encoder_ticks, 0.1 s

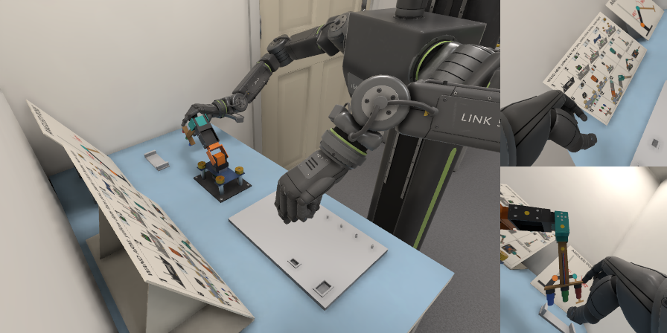R joints 42 67 -73 100 -85 -29 154, 584 -263 89, 76 31 -57, 53 22 82, 29, tips 12 10 104, 13 68 105, 5 37 62, -8 33 55, -18 33 50. L joints 130 82 -123 123 73 -65 44, 473 337 214, 0 0 -100, -100 0 0, 14, tips 13 -21 105, 13 -58 105, 6 -36 62, -8 -34 56, -18 -33 50. Torso joints 631. Base. Camera 634 656 557, -21 -79 -57, -96 29 -4
2524,2810,1220,3191,1078,1724,3800,29,12,10,104,13,68,105,5,37,62,-8,33,55,-18,33,50,3530,2983,647,3445,2878,1308,2552,14,13,-21,105,13,-58,105,6,-36,62,-8,-34,56,-18,-33,50,631,0,0,2048

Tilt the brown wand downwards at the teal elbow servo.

2519,2804,1218,3187,1077,1719,3795,28,13,11,104,13,67,105,5,37,62,-8,33,55,-17,33,49,3530,2983,647,3445,2878,1308,2552,14,12,-21,105,13,-58,106,5,-36,62,-8,-34,55,-17,-33,50,631,0,0,2048
